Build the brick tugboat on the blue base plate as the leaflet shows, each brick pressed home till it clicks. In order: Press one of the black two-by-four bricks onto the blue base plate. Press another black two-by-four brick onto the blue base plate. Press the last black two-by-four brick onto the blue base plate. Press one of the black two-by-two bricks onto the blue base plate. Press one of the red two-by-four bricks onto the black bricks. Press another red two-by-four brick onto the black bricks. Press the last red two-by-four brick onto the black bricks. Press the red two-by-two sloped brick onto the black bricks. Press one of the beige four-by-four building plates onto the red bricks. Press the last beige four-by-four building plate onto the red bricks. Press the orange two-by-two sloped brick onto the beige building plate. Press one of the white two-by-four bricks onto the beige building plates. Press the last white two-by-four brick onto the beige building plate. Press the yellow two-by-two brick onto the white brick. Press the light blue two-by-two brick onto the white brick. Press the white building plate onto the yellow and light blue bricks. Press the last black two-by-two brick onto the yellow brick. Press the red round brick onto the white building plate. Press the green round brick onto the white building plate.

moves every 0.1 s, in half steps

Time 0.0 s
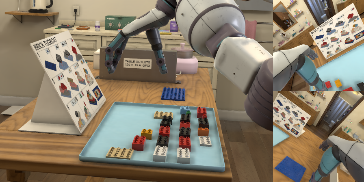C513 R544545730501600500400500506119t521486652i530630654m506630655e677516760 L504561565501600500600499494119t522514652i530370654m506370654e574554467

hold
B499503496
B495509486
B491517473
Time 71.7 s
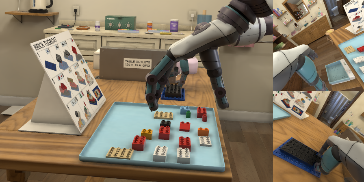C513 R546608729499600500401499513012t521535652i523581654m509555579e684536746 L529561475500600501600500508119t522514652i530370654m506370654e644533407

R501510502t501506499i501494499m500501500
R501506502t500499500i500501500m500499500
R500502500m500499500
R500500500
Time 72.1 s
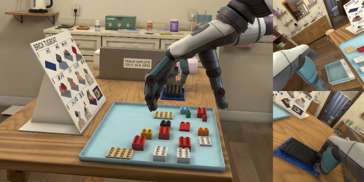C513 R546608729499600499401499513015t521533653i523583654m509555579e684536746 L529561476501600501600499508119t522514652i530370654m506370654e644533407

R500496500t500499500i500500499
R500484500t500497500i500502500
R500470496500498500500t500492500i499507500m500500504
R497460479500492500500t500489500i498511500m500500507
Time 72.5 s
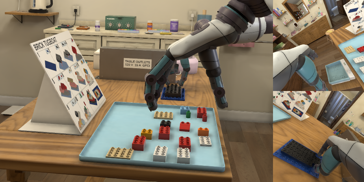C513 R546603728499600499401499511023t521528653i522587654m509555581e685536746 L529561476501600501600499508119t522514652i530370654m506370654e644533407

R496458458500486500500t501489500i499512500m500498509e491484500
R491464429500478500500t500489500i499512500m500500508e484484499
R488474408500472500500t500490500i500510500m500500506e472486493
R487486398500468500500m500501504e466486494
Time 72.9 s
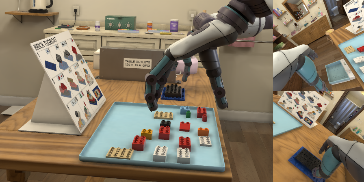C513 R544596712499600500400499494043t521514653i521602654m509554591e681533746 L529561476501600501600499508119t522514652i530370654m506370654e644533407

R487488393500468500500
R488492395499470498500
R488494395499470498500
R485494394498468501500e447490487
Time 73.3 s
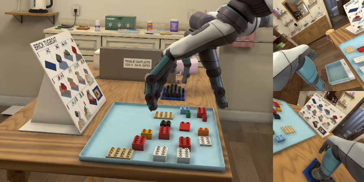C513 R541594688500600500404500470046t521513653i522604654m509554592e671531744 L529561476501600501600499508119t522514652i530370654m506370654e644533407

R485494394498468501500e444486485
R488496395497470499500e440486482
R488498395499470498500e438490481
R485498394500470500500e434494478
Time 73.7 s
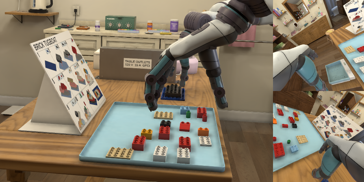C513 R538593665500600500414500449046t521513653i522604654m509554592e658528740 L529561476501600501600499508119t522514652i530370654m506370654e644533407

R487500393498468501500e433498476
R487500393498468501500e431496471
R486498396498470501500e429494467
R486500396498470501500e427498462
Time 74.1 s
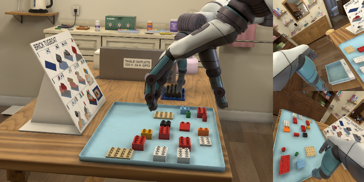C513 R535594642500600500428499430046t521513653i522604654m509554592e642526733 L529561476501600501600499508119t522514652i530370654m506370654e644533407

R488502395500470500500e426506460
R487502393500470500500e423508455
R487506393499468498500e423508450
R485502394498468501500e426506447
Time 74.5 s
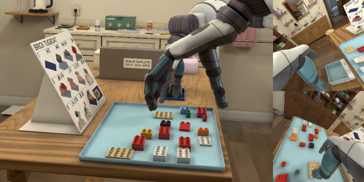C513 R532594619500600500447500415046t521513653i522604654m509554592e625527723 L529561476501600501600499508119t522514652i530370654m506370654e644534408

R488506395498470501500e426512442
R488508395498470501500e426518438
R486508396498470501500e429518434
R486510396500470500500e431518429
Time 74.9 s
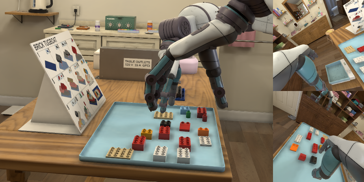C513 R529596596500600499468499405046t521513653i522604654m509554592e609530709 L529561476501600500600499508119t522514652i530370654m506370654e644533408

R487512398500470500500e434522425
R490516409500474500500e442526430
R491516425498478501500e454528440
R493518448498484501500e468522455
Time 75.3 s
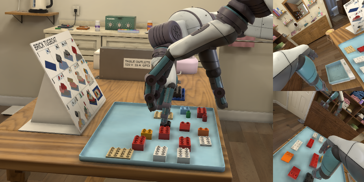C513 R527599577501600499487499401046t521513653i522604654m509554592e596535694 L529561476501600501600499508119t522514652i530370654m506370654e644533407

R497518470498490501500e480518472
R498510487499494503500
hold
R500500500500500500500
hold
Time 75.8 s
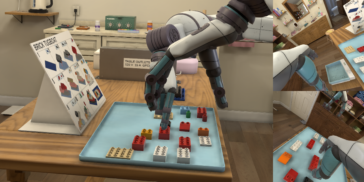C513 R526601574500600499491499400046t521513653i522604654m509554592e594538690 L529561476501600501600499508119t522514652i530370654m506370654e644533407

R500502500
R500514500
R501526502
R501530502
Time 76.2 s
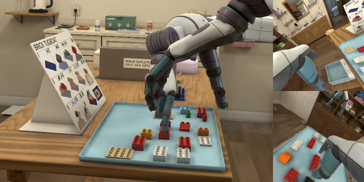C513 R526604574500600499490499400046t521513653i522604654m509554592e593539690 L529561476501600501600499508119t522514652i530370654m506370654e644533407

R500526500
R500520500
R500512500e499498498
R500506500
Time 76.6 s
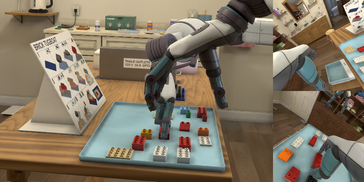C513 R527608575500600499490499400046t521513653i522604654m509554592e593542690 L529561476501600501600499508119t522514652i530370654m506370654e644533407

hold
hold
hold
Rt500506500i500495500
Rt500507500i500494500
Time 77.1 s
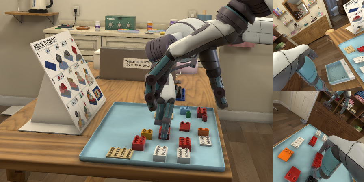C513 R527609574500600499490499400042t521515653i522601654m509554592e593541690 L529561476501600501600499508119t522514652i530370654m506370654e644533407

Rt500507500
Ri500495500
Rt501509500i501490500m500500499
Rt502521497i503479497m500500496
Rt503531494i504470494
Rt502530494m500500496
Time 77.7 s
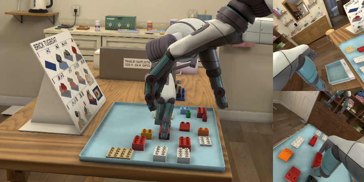C513 R527609574500600499490499400036t521519653i522597654m509554589e593541690 L529561476501600501600499508119t522514652i530370654m506370654e644533407

R500492500t502531494i504469494m500500496
R500478500m500500496
R502462510501504502500m500500496
R506452526500512500500
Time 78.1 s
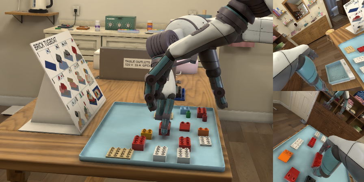C513 R527604575500600499489499401036t521519653i522597654m509555584e594539691 L529561476501600501600499508119t522514652i530370654m506370654e644533407

R507454552500522500500m500500496e533460546
R511464583500532500500e556452571
R513476602499538498500e570458582
R514482609499540498500t504532493m500501498e573470578
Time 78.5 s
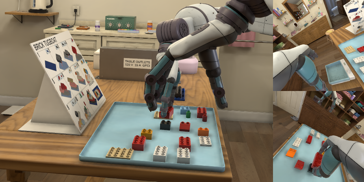C513 R529596592499600499467499405036t521519653i522597654m509555580e605530705 L529561476500600501600499508119t522514652i530370654m506370654e644533407

R516490608499538498500e575476573
R514492609500538500500e580474571
R514492609500538500500e578478562
R514496609502540499500e578482558
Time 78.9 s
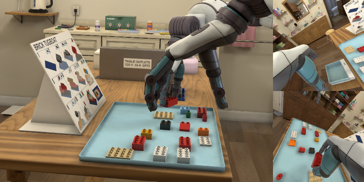C513 R532594615500600499441499419036t522520653i522597655m509556579e623525721 L529561476501600501600499508119t522514652i530370654m506370654e644534407

R514496609502540499500e578486552
R513498607500538500500e578488547
R514500609500538500500e579494545
R514500609500540500500e576498539
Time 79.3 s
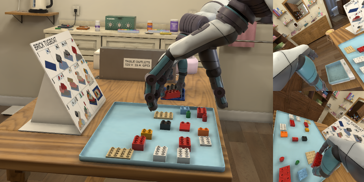C513 R535593639499600498420498440036t522520653i522597655m509556579e640523732 L529561476500600501600499508119t522514652i530370654m506370654e644533407

R514502609502540499500e575504537
R514502609502538499500e570506531
R513502607502538499500e569508529
R513506607500540500500e565512525
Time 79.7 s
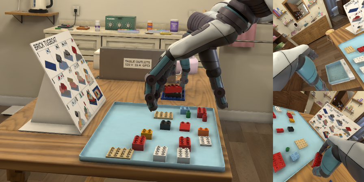C513 R538594663499600499406499467036t522520653i522597655m509556579e656524739 L529561476501600501600499508119t522514652i530370654m506370654e644533407

R513508607500540500500e560508520
R514512609502538499500
R514514600502536499500
R512518585502532499500
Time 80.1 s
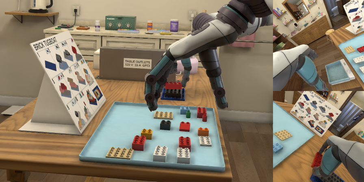C513 R541596686499600498400499495036t522520653i522597655m509556579e669528743 L529561476501600501600499508119t522514652i530370654m506370654e644533407

R507520565502526499500
R504520542502518499500e512506503
R501516521503510501500e504498500
R499508507503504501500
